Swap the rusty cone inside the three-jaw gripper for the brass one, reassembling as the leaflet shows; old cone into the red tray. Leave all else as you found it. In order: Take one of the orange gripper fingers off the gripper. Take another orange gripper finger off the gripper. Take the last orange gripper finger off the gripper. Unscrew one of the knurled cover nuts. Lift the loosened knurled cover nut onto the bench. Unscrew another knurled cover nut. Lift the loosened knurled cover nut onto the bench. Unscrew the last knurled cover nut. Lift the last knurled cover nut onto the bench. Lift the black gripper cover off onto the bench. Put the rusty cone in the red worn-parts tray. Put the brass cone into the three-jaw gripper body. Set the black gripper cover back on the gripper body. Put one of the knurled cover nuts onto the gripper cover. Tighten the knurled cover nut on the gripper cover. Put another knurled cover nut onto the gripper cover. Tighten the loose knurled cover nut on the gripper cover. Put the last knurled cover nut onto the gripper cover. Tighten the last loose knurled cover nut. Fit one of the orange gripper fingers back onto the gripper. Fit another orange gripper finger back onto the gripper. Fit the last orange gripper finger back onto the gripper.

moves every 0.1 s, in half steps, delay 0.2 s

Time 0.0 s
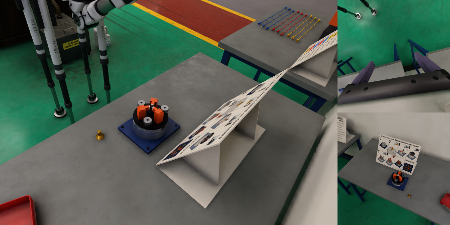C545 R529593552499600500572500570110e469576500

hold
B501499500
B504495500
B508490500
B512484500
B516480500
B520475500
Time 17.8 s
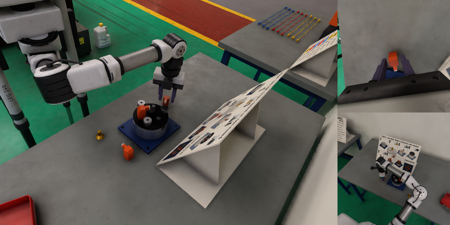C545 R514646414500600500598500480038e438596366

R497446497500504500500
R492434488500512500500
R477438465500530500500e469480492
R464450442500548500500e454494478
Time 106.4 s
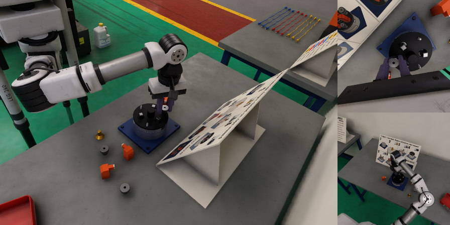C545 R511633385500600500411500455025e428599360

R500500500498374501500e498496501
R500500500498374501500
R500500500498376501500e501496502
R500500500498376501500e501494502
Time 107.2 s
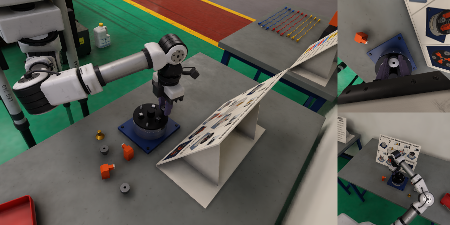C545 R511633385500600501563501422025e428600359

R500500500498376501500e498496501
R500500500498374501500
R500500500498374501500e498496501
R500500500500374500500e496494501
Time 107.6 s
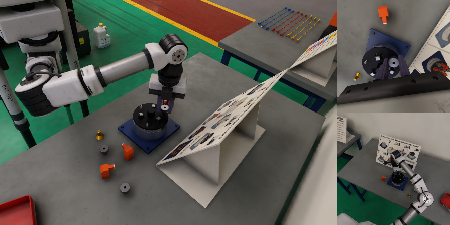C545 R511633385500600501600500500025e428600359

R500500500500376500500
R500500500500376500500e498496501
R500500500498374501500
R500500500498382501515e501508498
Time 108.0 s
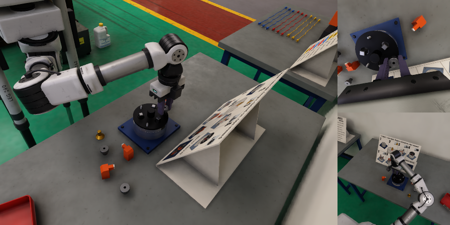C545 R511633385500600500562500578025e428600359

R500500500500424500510
R500500500500470500500
hold
hold
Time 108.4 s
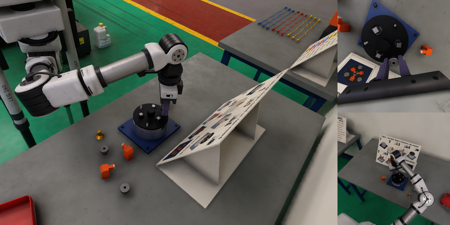C545 R511633385500600501491499600025e429601359

hold
R500500500500508500500
R500500500500550500500
R500500500500596500500
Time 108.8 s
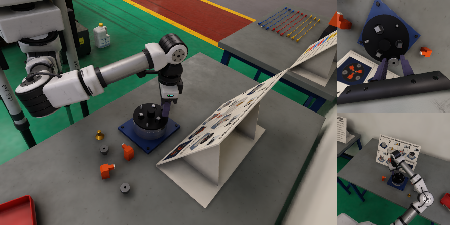C545 R511633385500600500489500599035e429601359

R500500500500620500500
R500500500500624500500
R500500500500626500500
R498500501502626499500e485462513
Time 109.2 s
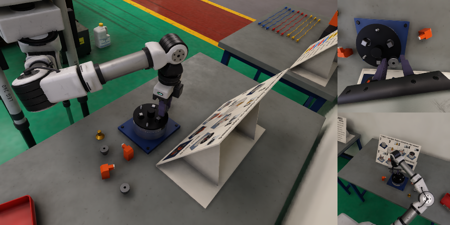C545 R511633385500600500553500585035e428598360

R500500500501626498500
R500498500499626498500e495488504
R500498500500626500500
R500502500502624499500e503508497
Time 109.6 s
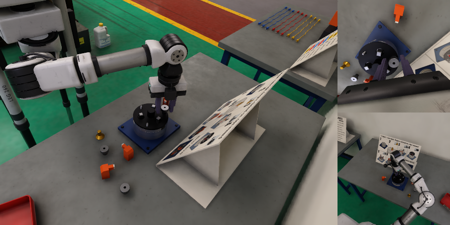C545 R511633385500600500599500511035e425590362

R500500500500626500500e498502499
R500500500502626499500e503510497
R500498500500626500500
R500500500500624500500e499502498
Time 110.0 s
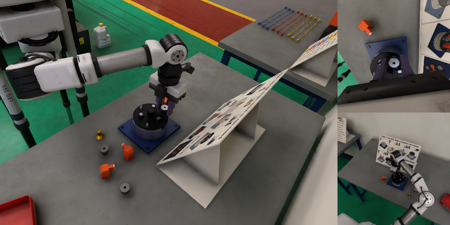C545 R511633385500600500571500429035e425591362

R500500500499624498500e498496501
R500502500499626498500e501508496
R500500500500626500500
R501500502502626499500e504504499
